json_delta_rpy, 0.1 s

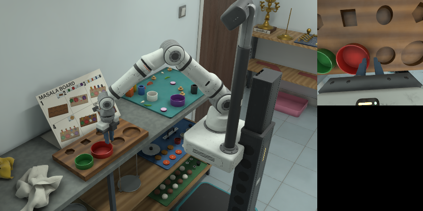R 410 479 73, 0 0 -100, 2 -100 0, 21. Base. Camera -558 1334 1043, 52 -68 -52, -79 -61 1

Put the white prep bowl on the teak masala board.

{"arm": {"position": {"x": 6.2, "y": -20.9, "z": 7.6}, "grip": 0.21}}
